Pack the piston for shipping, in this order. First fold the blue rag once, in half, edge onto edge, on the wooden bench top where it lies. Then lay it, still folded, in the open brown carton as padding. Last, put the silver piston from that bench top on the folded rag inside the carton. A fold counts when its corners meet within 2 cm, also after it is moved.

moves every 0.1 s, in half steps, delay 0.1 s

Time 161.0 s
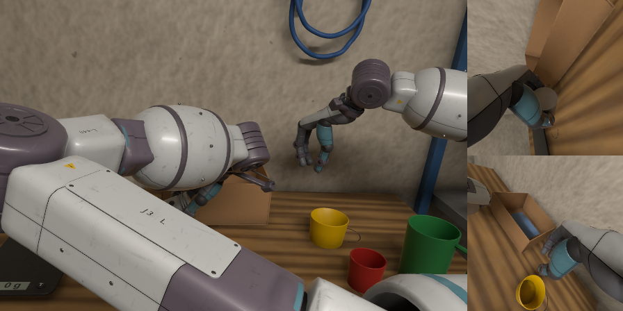C521 R558589477500600500447500585026t521535653i530581655m506582654e682555426 L479613453444582488517498402058t522480653i530402654m506401655e440547348

L501434516506502461500
L501444521506502461500
L502450528506502461500
L508454543506502461500
L512458555506502461500
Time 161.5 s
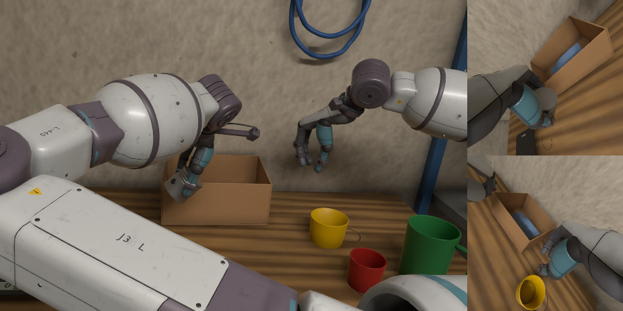C521 R558589477500600500447500585026t521535653i530581655m506582654e682555426 L481599459475597493514497401058t522480653i530402654m506401655e435550339

L514470567506502463500
L515482574506502466500
L517492578506502466500
L518494580506502466500e515506544
L518496577506502469500e515512547
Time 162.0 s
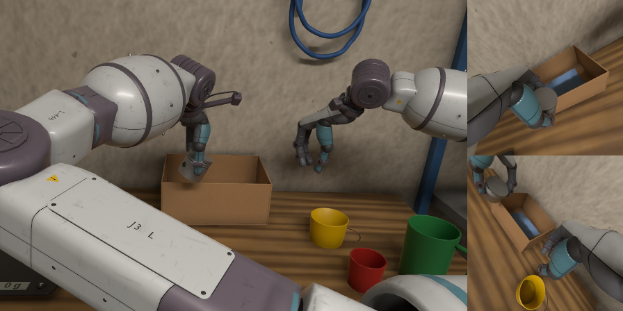C521 R558589477500600500447500585026t521535653i530581655m506582654e682555426 L486593476506600498512497401058t522480653i530402654m506401655e438548344

L518498577506502469500
L520498578506500469500
L518500580506500469500
L520504578508502468500
L517508575506502466500
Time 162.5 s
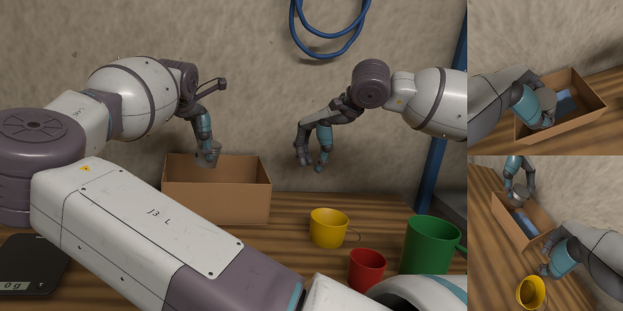C521 R558589477500600500447500585026t521535653i530581655m506582654e682555426 L492592496532595501509498400058t521480653i530402654m506401655e443551357

L514516567506500466500
L513524557505500470500
L510540543505500482500
L511552531
L507562519e503534514
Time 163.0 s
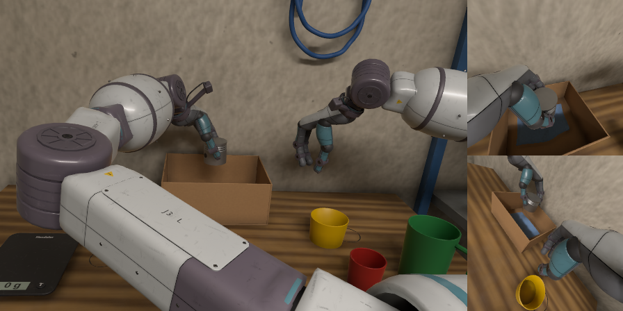C521 R558589477500600500447500585026t521535653i530581655m506582654e682555426 L496598511553585504508500400058t521480653i529402654m506401655e447558368

L503566509e498532507
L499568501
L499562499
L500556497
L501544499
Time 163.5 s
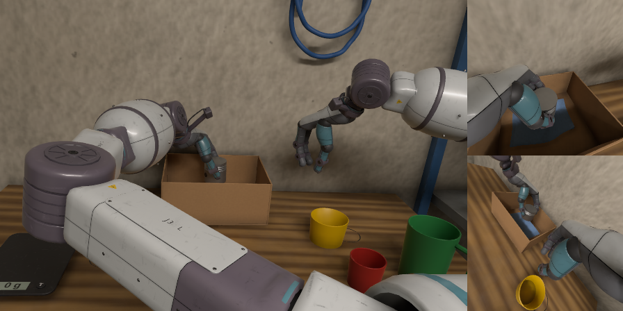C521 R558589477500600500447500585026t521535653i530581655m506582654e682555426 L497613512553585504508500400058t521480653i529402654m506401655e447565371

L500540500
L499536499
L499536499
L500532500
L500520500
